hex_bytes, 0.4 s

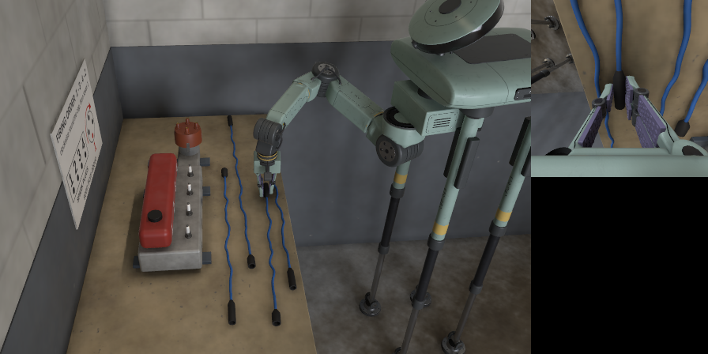R 19 1065 1360, 0 99 14, -100 0 -3, 19. Base. Camera 1091, 1 60 80, 100 -2 0

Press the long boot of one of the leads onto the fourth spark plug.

7EF8647607998D5894FFF800800800
